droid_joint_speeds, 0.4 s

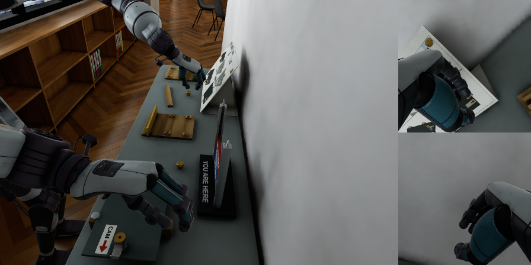R joints 15 105 -40 122 -24 -56 133, 579 -624 274, 60 -27 -76, 69 -32 65, 29, tips 21 33 153, 30 83 154, 6 83 155. L joints 91 48 -100 108 27 -62 65, 738 189 143, 17 22 -96, -97 22 -12, 24, tips 21 -36 153, 30 -80 155, 6 -81 155. Torso joints 532. Base. Camera 554 -896 663, 17 79 -58, 98 -16 7

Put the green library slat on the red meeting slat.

[0.00, 0.00, 0.00, 0.00, 0.00, 0.00, 0.00, 0.76, 0.000, 0.000, 0.000, 0.000, 0.000, 0.000, 0.000, 0.000, 0.000, 0.03, 0.11, -0.17, -0.11, -0.36, -0.14, -0.24, 0.79, 0.000, 0.000, 0.000, 0.000, 0.000, 0.000, 0.000, 0.000, 0.000, 0.000, 0.000, 0.000, 0.000]
